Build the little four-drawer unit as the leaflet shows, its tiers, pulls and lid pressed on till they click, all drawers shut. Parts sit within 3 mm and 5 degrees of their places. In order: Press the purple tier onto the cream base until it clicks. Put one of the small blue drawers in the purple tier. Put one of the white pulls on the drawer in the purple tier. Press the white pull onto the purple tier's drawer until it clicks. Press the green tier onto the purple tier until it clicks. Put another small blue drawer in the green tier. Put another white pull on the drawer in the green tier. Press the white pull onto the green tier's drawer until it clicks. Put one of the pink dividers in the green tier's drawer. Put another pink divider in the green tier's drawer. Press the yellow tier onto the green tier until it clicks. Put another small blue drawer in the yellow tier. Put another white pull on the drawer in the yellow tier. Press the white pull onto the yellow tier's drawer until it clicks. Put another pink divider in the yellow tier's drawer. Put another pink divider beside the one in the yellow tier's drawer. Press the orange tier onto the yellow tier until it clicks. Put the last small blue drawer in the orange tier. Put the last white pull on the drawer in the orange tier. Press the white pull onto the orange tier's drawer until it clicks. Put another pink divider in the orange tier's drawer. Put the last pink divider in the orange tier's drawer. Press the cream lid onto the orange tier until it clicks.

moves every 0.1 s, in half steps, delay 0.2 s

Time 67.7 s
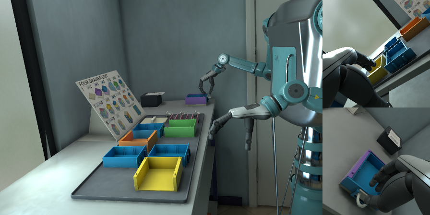C513 R565579646499600502405498530024t516528624i522567625m504567625e648549604 L548576437458591500591542498096t515512623i521394624m504394625e656559410

R486506499497498487500t500495500
R485504501497498487500
R485506501495498487500
R486506499495498487500
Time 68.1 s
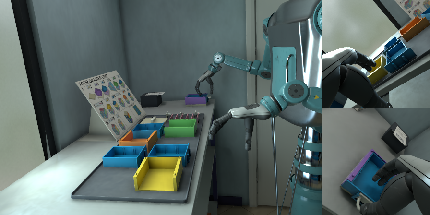C513 R562580646508600499404508528054t515513624i521581625m504581625e643546609 L548576437458591500591542498096t515512623i521394624m504394625e656559410

R486506499495498487500
R485504501496498489500
R490508500498498491500
R494514501
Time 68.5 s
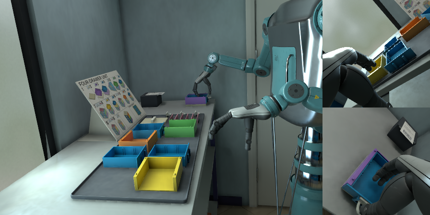C513 R560581645518598495405519526055t515512624i521582625m504582625e637543613 L548576437458591500591542498096t515512623i521394624m504394625e656559410

R498518500498500498500
R500520500
R500518500
R500514500
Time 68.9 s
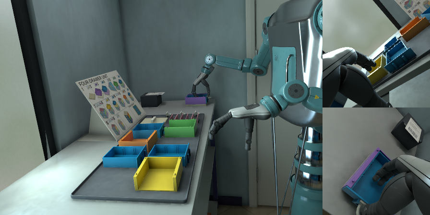C513 R558583645523597494406524525055t515512624i521582625m504582625e634542614 L548576437458591500591542498096t515512623i521394624m504394625e656559410

R500512500
R500512500
R500514500
R500518500
